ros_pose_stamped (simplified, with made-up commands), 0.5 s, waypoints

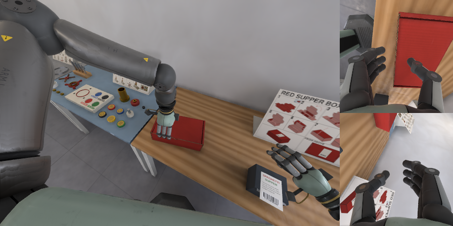R 371 -377 188, 84 54 -9, -16 39 91, 31, tips 0 -25 145, 23 23 146, 0 23 146, -23 23 147. L 445 68 147, 1 0 -100, 99 -12 1, 49, tips 0 35 145, 23 -33 147, 0 -32 147, -23 -33 147. Base. Camera 130 9 632, 66 10 -74, 14 -99 0
right_pose: {position: {x: 0.3712, y: -0.3772, z: 0.1884}, orientation: {x: 0.208, y: 0.708, z: 0.510, w: 0.442}}
right_gripper: {position: 0.0306}
right_thumb: {thumb_x: 0.0000, thumb_y: -0.0251, thumb_z: 0.1448}
right_index: {index_x: 0.0230, index_y: 0.0228, index_z: 0.1464}
right_middle: {middle_x: 0.0000, middle_y: 0.0232, middle_z: 0.1463}
right_ring: {ring_x: -0.0230, ring_y: 0.0231, ring_z: 0.1468}
left_pose: {position: {x: 0.4454, y: 0.0685, z: 0.1473}, orientation: {x: 0.749, y: 0.662, z: 0.004, w: 0.003}}
left_gripper: {position: 0.0493}
left_thumb: {thumb_x: 0.0000, thumb_y: 0.0345, thumb_z: 0.1448}
left_index: {index_x: 0.0230, index_y: -0.0331, index_z: 0.1468}
left_middle: {middle_x: 0.0000, middle_y: -0.0324, middle_z: 0.1467}
left_ring: {ring_x: -0.0230, ring_y: -0.0328, ring_z: 0.1468}
base: {forward: 0.0000, left: 0.0000, turn_left: 0.000}

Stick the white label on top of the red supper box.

right_pose: {position: {x: 0.3716, y: -0.3780, z: 0.1881}, orientation: {x: 0.217, y: 0.705, z: 0.515, w: 0.437}}
right_gripper: {position: 0.0308}
right_thumb: {thumb_x: 0.0000, thumb_y: -0.0247, thumb_z: 0.1447}
right_index: {index_x: 0.0230, index_y: 0.0223, index_z: 0.1464}
right_middle: {middle_x: 0.0000, middle_y: 0.0228, middle_z: 0.1462}
right_ring: {ring_x: -0.0230, ring_y: 0.0228, ring_z: 0.1468}
left_pose: {position: {x: 0.4458, y: 0.0686, z: 0.1540}, orientation: {x: 0.749, y: 0.663, z: 0.004, w: 0.001}}
left_gripper: {position: 0.0497}
left_thumb: {thumb_x: 0.0000, thumb_y: 0.0343, thumb_z: 0.1442}
left_index: {index_x: 0.0230, index_y: -0.0333, index_z: 0.1470}
left_middle: {middle_x: 0.0000, middle_y: -0.0321, middle_z: 0.1468}
left_ring: {ring_x: -0.0230, ring_y: -0.0331, ring_z: 0.1469}
base: {forward: 0.0000, left: 0.0001, turn_left: 0.000}
